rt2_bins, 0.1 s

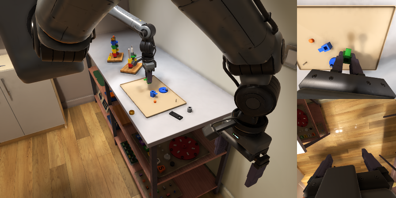R 346 -524 259, 0 0 -100, 0 -100 0, 94. L 480 259 79, 1 -1 -100, 14 99 0, 23. Base. Camera 23 -733 686, 34 75 -57, 90 -43 -3

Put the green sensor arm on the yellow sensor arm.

0 128 128 128 128 128 128 0 129 133 134 128 129 114 254 128 128 128
